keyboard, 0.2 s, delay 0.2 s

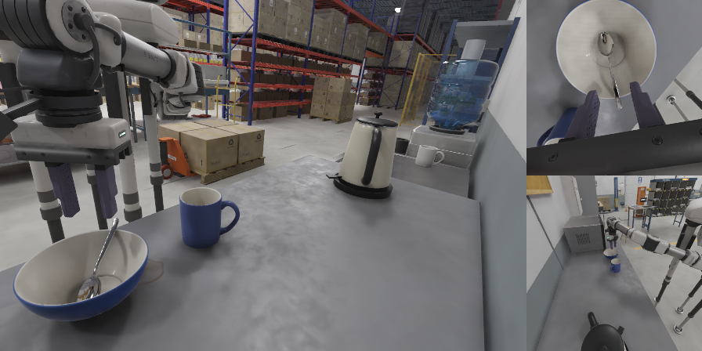R -224 188 311, 0 100 3, -100 0 -6, 40. Camera 321, 3 37 93, 100 -8 0

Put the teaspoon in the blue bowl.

> a4 r14 w4 z62
